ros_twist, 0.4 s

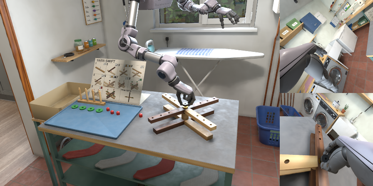R 412 -376 119, 0 0 -100, 86 51 0, 23, tips 15 28 124, 22 65 125, 5 66 125, -12 42 56, -28 39 51. L 418 318 436, 42 2 -91, -80 47 -36, 96, tips 15 12 123, 26 -105 124, 5 -106 125, -16 -106 122, -40 -102 103. Base. Camera 885 -1393 691, -56 72 -41, 81 58 -7

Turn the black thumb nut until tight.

right_twist: {linear: {x: 0.001, y: 0.002, z: 0.000}, angular: {x: 0.02, y: 0.01, z: -1.87}}
right_gripper: {position: 0.008}
right_thumb: {thumb_x: -0.001, thumb_y: -0.002, thumb_z: 0.000}
right_index: {index_x: 0.000, index_y: 0.002, index_z: 0.000}
right_middle: {middle_x: 0.000, middle_y: 0.002, middle_z: 0.002}
right_ring: {ring_x: 0.000, ring_y: 0.004, ring_z: -0.003}
right_little: {little_x: -0.001, little_y: 0.004, little_z: -0.004}
left_twist: {linear: {x: 0.000, y: 0.000, z: 0.000}, angular: {x: 0.00, y: 0.00, z: 0.00}}
left_gripper: {position: 0.096}
left_thumb: {thumb_x: 0.000, thumb_y: 0.000, thumb_z: 0.000}
left_index: {index_x: 0.000, index_y: 0.000, index_z: 0.000}
left_middle: {middle_x: 0.000, middle_y: 0.000, middle_z: 0.000}
left_ring: {ring_x: 0.000, ring_y: 0.000, ring_z: 0.000}
left_little: {little_x: 0.000, little_y: 0.000, little_z: 0.000}
cmd_vel: {linear: {x: 0.000, y: 0.000}, angular: {z: 0.000}}
